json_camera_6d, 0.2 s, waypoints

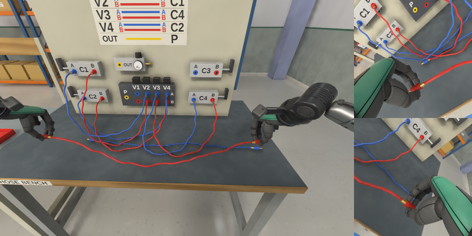R 278 74 503, 7 84 54, -6 -53 84, 9, tips 16 35 124, 23 60 125, 6 58 125, -10 42 56, -22 42 51. L -454 57 512, -1 84 55, -10 54 -83, 9, tips 15 -34 124, 24 -58 125, 7 -58 125, -10 -43 56, -22 -42 51. Base. Head 0 28. Camera 497, 0 -84 -54
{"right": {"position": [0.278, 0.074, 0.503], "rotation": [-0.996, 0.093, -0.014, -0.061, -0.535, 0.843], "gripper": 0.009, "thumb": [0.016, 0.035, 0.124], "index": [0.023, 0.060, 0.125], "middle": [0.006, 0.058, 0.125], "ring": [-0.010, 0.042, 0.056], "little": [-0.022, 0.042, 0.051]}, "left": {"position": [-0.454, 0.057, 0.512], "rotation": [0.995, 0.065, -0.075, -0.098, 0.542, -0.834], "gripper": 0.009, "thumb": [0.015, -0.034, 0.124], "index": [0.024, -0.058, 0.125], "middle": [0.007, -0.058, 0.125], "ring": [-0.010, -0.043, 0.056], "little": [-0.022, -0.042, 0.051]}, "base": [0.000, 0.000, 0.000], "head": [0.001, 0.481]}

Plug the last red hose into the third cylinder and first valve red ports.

{"right": {"position": [0.264, 0.107, 0.531], "rotation": [-0.997, 0.065, 0.032, -0.008, -0.544, 0.839], "gripper": 0.000, "thumb": [0.017, 0.053, 0.117], "index": [0.022, 0.051, 0.122], "middle": [0.006, 0.049, 0.120], "ring": [-0.010, 0.042, 0.056], "little": [-0.021, 0.042, 0.051]}, "left": {"position": [-0.484, 0.088, 0.546], "rotation": [0.998, 0.047, -0.047, -0.065, 0.543, -0.837], "gripper": 0.000, "thumb": [0.015, -0.052, 0.118], "index": [0.023, -0.050, 0.122], "middle": [0.006, -0.048, 0.120], "ring": [-0.011, -0.043, 0.056], "little": [-0.021, -0.041, 0.051]}, "base": [0.000, 0.000, 0.000], "head": [0.001, 0.481]}
